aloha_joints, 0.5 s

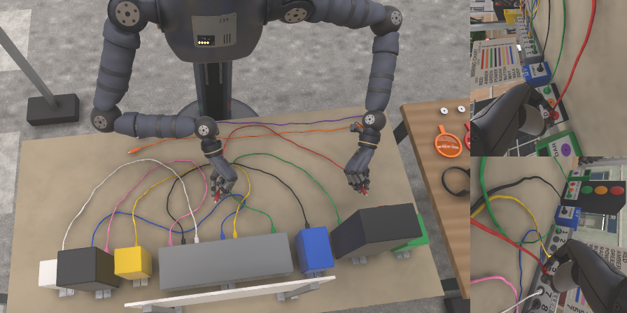R joints 37 26 -77 113 -10 -71 2, 501 -32 81, 67 -39 -63, 45 89 -8, 1, tips 12 35 124, 17 57 126, 7 45 63, -10 43 56, -22 42 51. L joints -7 72 -22 98 -62 5 58, 527 440 77, 76 31 -57, -37 93 2, 0, tips 11 -36 123, 16 -58 125, 6 -45 62, -10 -43 56, -22 -42 51. Torso joints 771. Base. Camera 867 -47 1274, -38 6 -92, 11 99 2
[-0.115, 1.253, -0.390, 1.706, -1.090, 0.093, 1.013, 0.00, 0.011, -0.036, 0.123, 0.016, -0.058, 0.125, 0.006, -0.045, 0.062, -0.010, -0.043, 0.056, -0.022, -0.042, 0.051, 0.653, 0.459, -1.347, 1.968, -0.175, -1.237, 0.043, 0.01, 0.012, 0.035, 0.124, 0.017, 0.057, 0.126, 0.007, 0.045, 0.063, -0.010, 0.043, 0.056, -0.022, 0.042, 0.051, 0.771, 0.000, 0.000, 0.000]

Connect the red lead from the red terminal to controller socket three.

[0.297, 1.088, -0.528, 1.370, -1.174, 0.630, 0.866, 0.00, 0.018, -0.056, 0.115, 0.020, -0.038, 0.116, 0.006, -0.045, 0.063, -0.011, -0.043, 0.056, -0.021, -0.042, 0.051, 0.881, 0.346, -1.426, 1.612, 0.212, -0.807, -0.253, 0.00, 0.019, 0.058, 0.115, 0.020, 0.034, 0.115, 0.007, 0.045, 0.063, -0.011, 0.044, 0.055, -0.022, 0.042, 0.051, 0.771, 0.000, 0.000, 0.000]
